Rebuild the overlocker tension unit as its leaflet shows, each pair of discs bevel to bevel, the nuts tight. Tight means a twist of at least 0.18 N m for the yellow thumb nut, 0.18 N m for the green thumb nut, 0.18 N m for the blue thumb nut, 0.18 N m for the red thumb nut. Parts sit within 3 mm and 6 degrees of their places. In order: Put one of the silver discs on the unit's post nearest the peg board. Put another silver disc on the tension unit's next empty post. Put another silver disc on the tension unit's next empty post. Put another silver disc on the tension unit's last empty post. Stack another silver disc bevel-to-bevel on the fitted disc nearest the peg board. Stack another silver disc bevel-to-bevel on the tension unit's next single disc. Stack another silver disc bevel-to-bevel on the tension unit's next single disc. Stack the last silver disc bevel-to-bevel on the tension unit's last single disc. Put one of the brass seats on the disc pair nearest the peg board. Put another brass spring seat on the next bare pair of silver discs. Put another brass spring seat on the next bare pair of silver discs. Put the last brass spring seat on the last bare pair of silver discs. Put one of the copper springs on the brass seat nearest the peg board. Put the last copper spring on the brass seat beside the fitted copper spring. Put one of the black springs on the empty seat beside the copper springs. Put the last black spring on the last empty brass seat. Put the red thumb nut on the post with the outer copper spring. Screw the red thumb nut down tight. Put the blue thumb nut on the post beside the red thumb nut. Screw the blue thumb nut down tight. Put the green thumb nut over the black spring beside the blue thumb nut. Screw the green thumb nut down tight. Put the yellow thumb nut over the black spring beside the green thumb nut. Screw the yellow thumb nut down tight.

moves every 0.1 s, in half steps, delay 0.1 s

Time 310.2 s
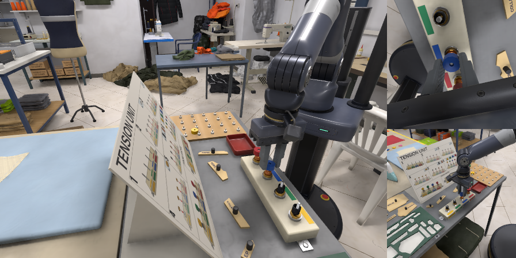C530 R548589354500600499401500488025e590485412

R500500504500610500500
R502500504500612500500
R502500504500612500500
R502498504500610500500
R502498504500608500500
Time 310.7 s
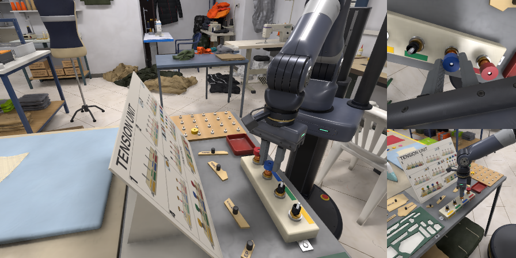C530 R548589354500600499439501580025e590485411

R502500504500610500500
R502500504500610500500
R502500504500610500500
R502500504500610500500
R502498504500610500500
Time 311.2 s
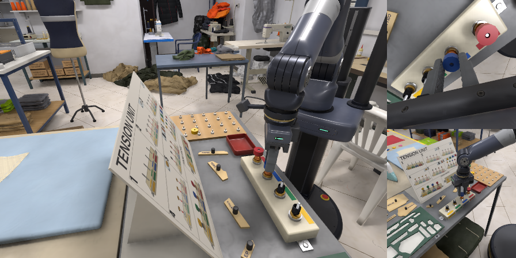C530 R548589354500600499536501593025e590485412

R502500504500610500500
R502500504500610500500
R502500504500610500500
R502500504500610500500
R502500504500610500500
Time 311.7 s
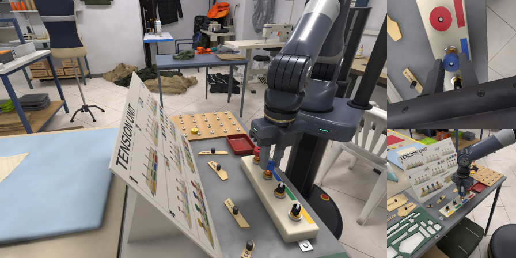C530 R548589354500600499599500517025e590485412

R500498504500602500510
R500498504500566500508
hold
hold
R502500500500492500500
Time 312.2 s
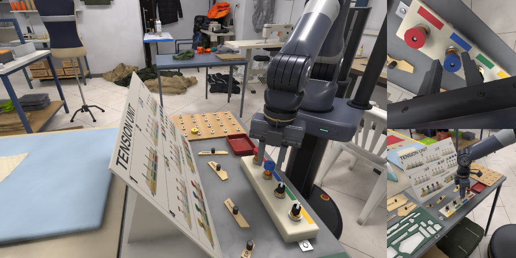C530 R548589355500600499591500458033e590485412

R502500500500454500500
R500498502500412500500
R500498502500394500500
R500498502500392500500
R500498502500390500500
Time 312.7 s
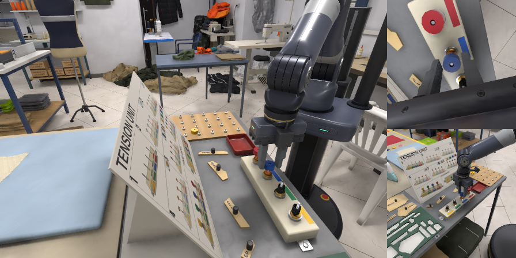C530 R548589354500600500598500520033e590485411

R500498502500390500500
R502498502500390498500
R502498502500390498500
R500500502498390500500
R500500502498390500500
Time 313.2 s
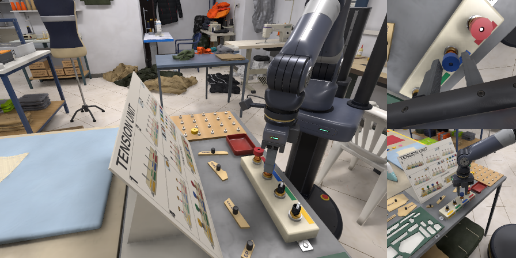C530 R548589354500600500532500595033e590485411

R500498502500392500500
R500498502500390500500
R500498502500392500500
R500498504500390500500
R500498502500388500500
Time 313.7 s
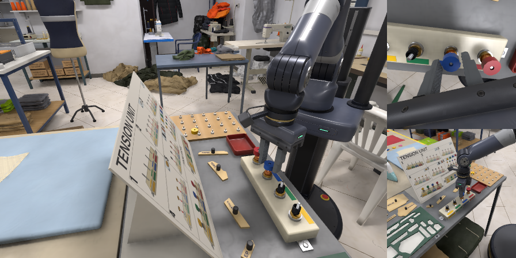C530 R548589354500600499436501577033e590485412

R502498502500390500500
R502498502500390500500
R500498502500390500500
R500498502500390500500
R500500502500390500500
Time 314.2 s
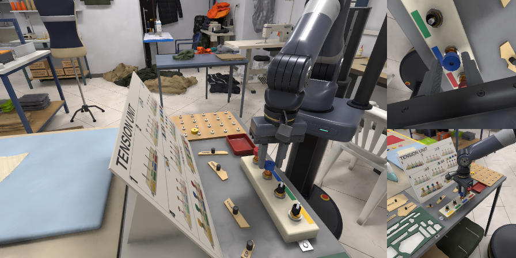C530 R548589354500600500401500484033e590485412

R500500502500390500500
R500498502500390500500
R500498502500392500500
R502498502500390500500
R502498502500390500500
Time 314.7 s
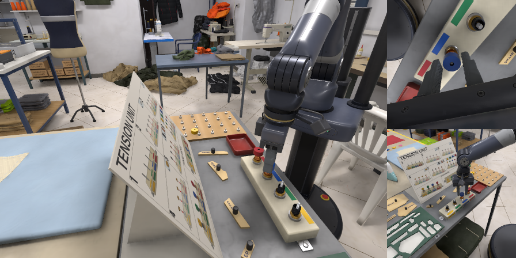C530 R548589354500600500462500407033e590485411

R500498502500392500500
R500498502500390500500
R500500502500396498500
R500498502498436498500
R500498502498478500500
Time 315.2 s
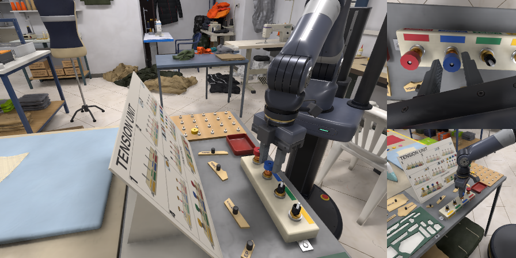C530 R548589354500600500555500416033e590485411

hold
R502498502500500500493
hold
R500498502
R500500502500500500493
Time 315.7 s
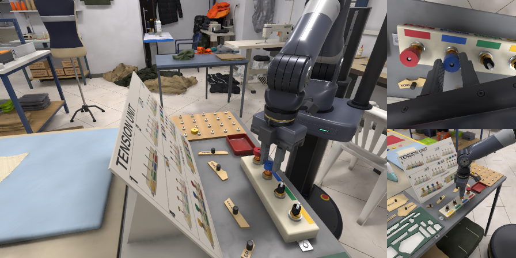C530 R548589354500600500558499419026e590485412

hold
hold
hold
R500500502500500500493
R500500502500500500504
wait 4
R500500502500546502500
R500500502500590502500
R500500504502604500500
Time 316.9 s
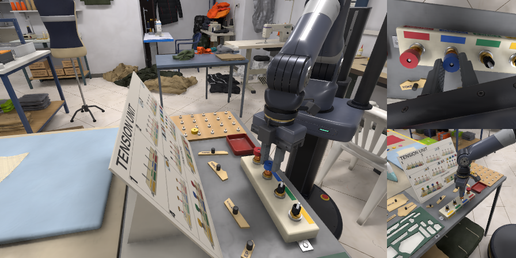C530 R548589354500600499547499412025e590485412

R500500504502606500500
R498500504502608500500
R500500504502606500500
R500500504502608500500
R500500504502608500500
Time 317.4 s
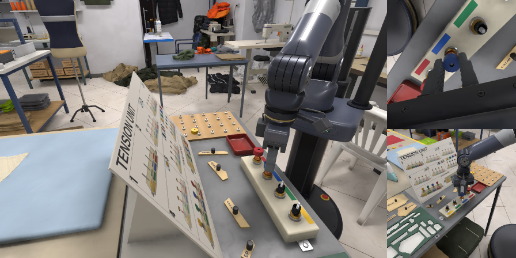C530 R548589354500600499452499412025e590485411

R500500506502606500500
R500500506500606500500
R500500506500608500500
R500500506502608500500
R500500506502606498500
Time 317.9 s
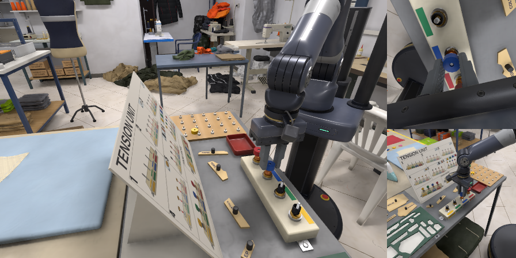C530 R548589354500600499400500493025e590485411

R502500506500606498500
R502500506500606500500
R502500506500606500500
R502500506500608500500
R502500506500606498500
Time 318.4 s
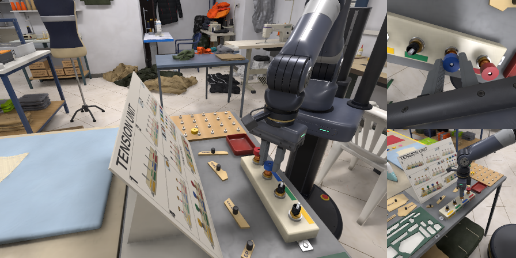C530 R548589354500600499440501580025e590485411

R502500504500606498500
R502500504500608500500
R502500504500608500500
R502500504500608500500
R502500504500606500500
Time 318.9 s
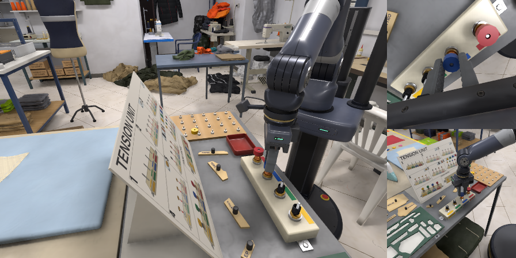C530 R548589354500600499536501593025e590485411

R502500504500604500500
R502500502500594500500
R502500502500582500500
R502500502500578500500
R502500502500572500500
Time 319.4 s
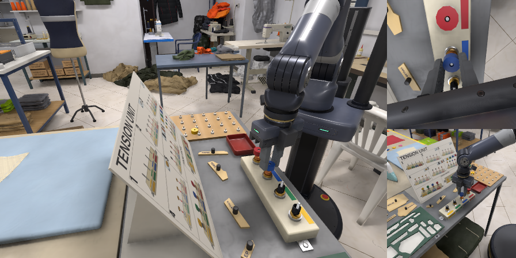C530 R548589354500600500595500532025e590485411

R502500502500546500500
R500500502500518500500
hold
hold
R500498502500502500510
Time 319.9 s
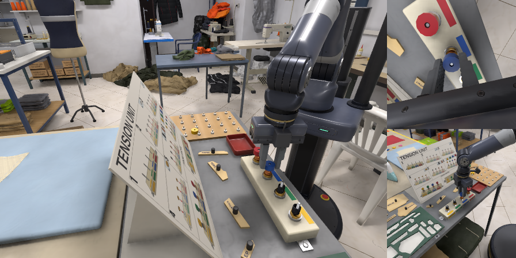C530 R548589354500600500600500498025e590485411

R500498502500502500509
hold
hold
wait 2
R502480502
R498462506500498500500
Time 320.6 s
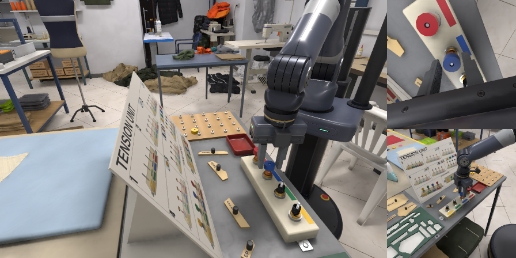C530 R548589354500600500600500497034e590485411

R482448524500488500500
R462452546500476500500
R443470565500470500500
R431496579500468500500
R427510585500468500500
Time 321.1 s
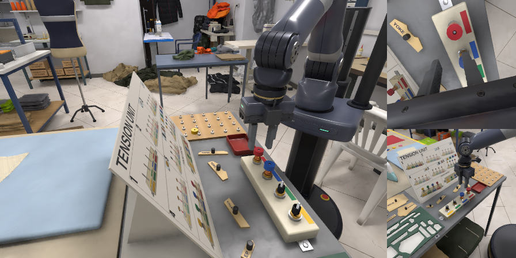C530 R540579363500600500599500513034e590480419

R429514587500468500500
R433518589500466500500
R435520587500466500500
R433520589500468500500
R433518587500468502500
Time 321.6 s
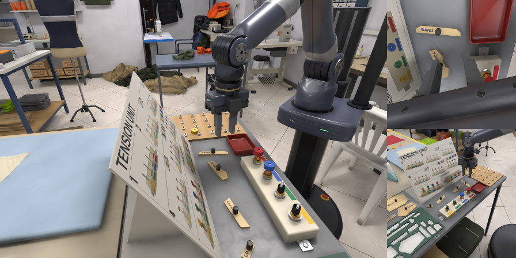C530 R521583386500600499591500542034e580481428

R435518587500468502500
R435520589500468500500
R435522591502466500500
R435522589502466502500
R431518583500468502500
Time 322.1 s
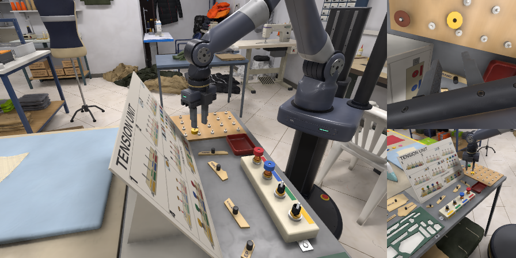C530 R503589410500600499574500568034e569485437

R427518579500468500500
R429518567500470500500
R433514555500474502500
R444508539500480502500
R454506528502484500500
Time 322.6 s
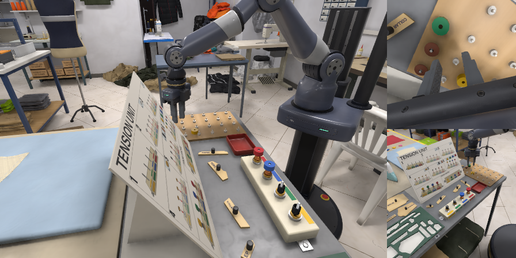C530 R484594430500600499551501586034e557496446

R466504518502488500500
R478502512500492502500
R488500508500496502500
R494500504500498500500
hold
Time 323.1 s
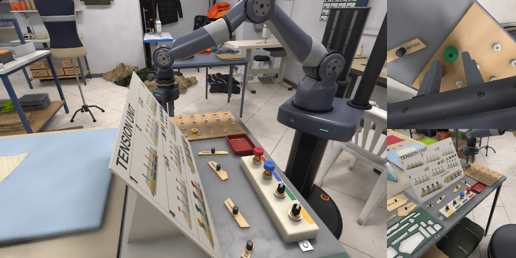C530 R475595435500600499542501591034e552502448

hold
R502498500
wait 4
R504498500
hold
R502498500
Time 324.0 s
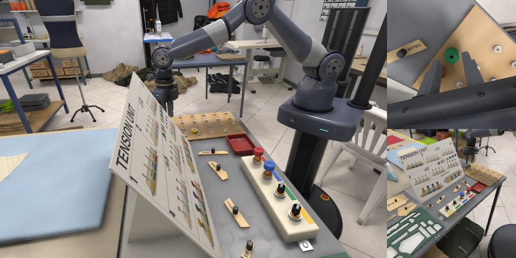C530 R475595435500600499542500591034e551503448

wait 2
R502510500
R504520500
R504526502
R502526502
R500518500
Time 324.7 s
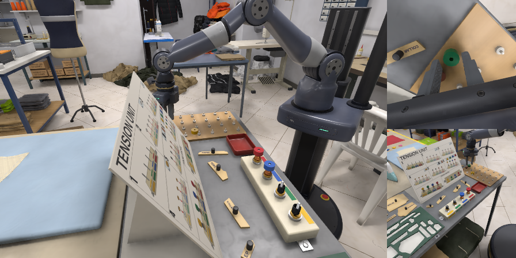C530 R475599434500600500542500591034e550504447

R502508500
R502502500
hold
R502498500500500502493
hold
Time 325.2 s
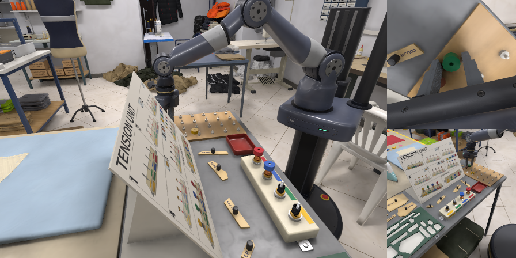C530 R475602434500600499542501591034e549506447

R502498502500500500493
hold
R502500502500500500493
hold
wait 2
R502482500
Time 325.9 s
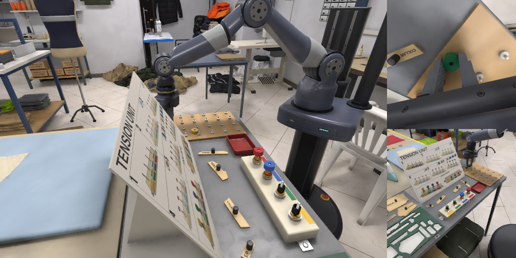C530 R475602435499600499542501591025e550505447

R504462500500498500500
R510442496500488500500
R520438490500476500500
R538452478500466500500
R554470469500462500500
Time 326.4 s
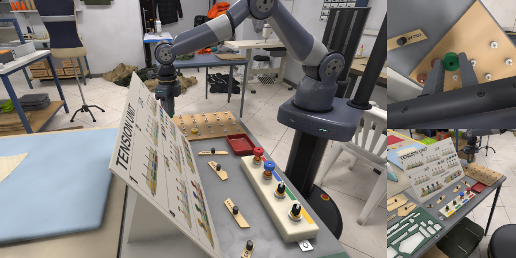C530 R478590433499600499531501595025e554499447

R562484461500462500500
R560488457500464500500
R555488451500464498500
R551488445500462498500
R547488442500462500500
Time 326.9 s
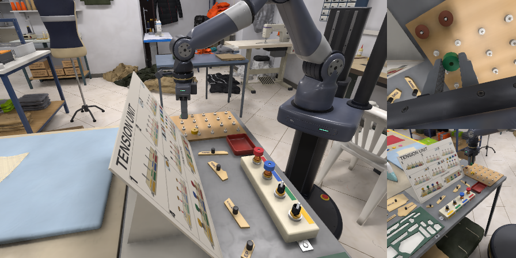C530 R493587421499600500496500600025e564489443

R543488440498462500500
R543488440498462500500
R543488440500464500500
R543488440500464500500
R543488440500462498500
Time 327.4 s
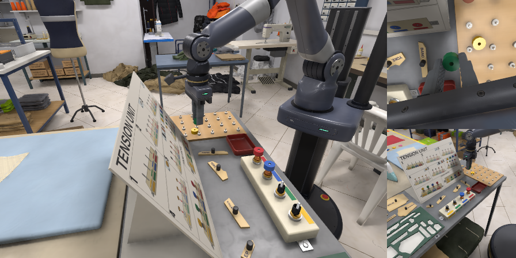C530 R505584404499600499461500592025e571484436

R543488440500462498500
R541488440500464500500
R543488440498464500500
R543488438498462500500
R543488438500462500500
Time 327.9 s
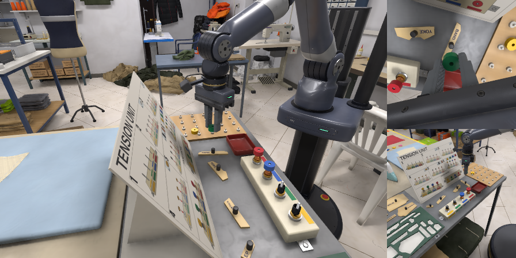C530 R516581388500600499431501573025e577482429

R541488440500462500500
R541488442500464500500
R543488440500464500500
R543488440500462500500
R541488440498462500500
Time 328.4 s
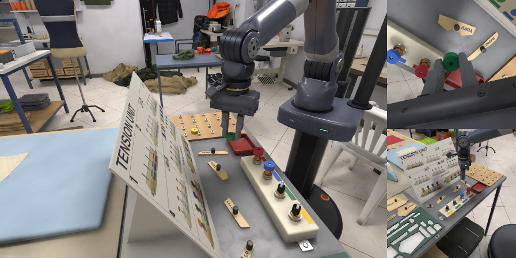C530 R527578371500600500410500544025e583482422

R541490442498464498500
R543490442500462498500
R545490442500462500500
R547492442498464500500
R547494444498464500500
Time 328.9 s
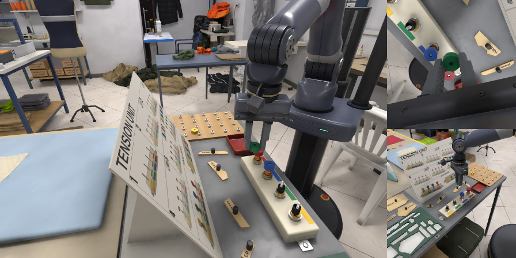C530 R539575355500600500401500510025e588484415

R545496444500464500500
R538496452500468500500
R532496462500474500500
R524496474500480500500
R516496482498486500500
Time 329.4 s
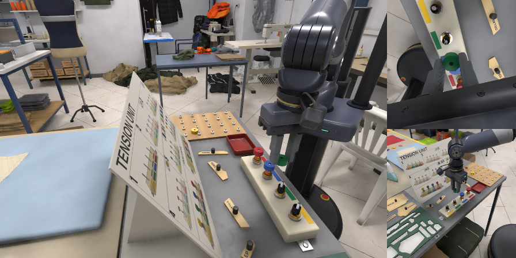C530 R549575341500600500402500481025e592486408

R510496488498492500500
R506498494
R502498500500498500500
hold
hold
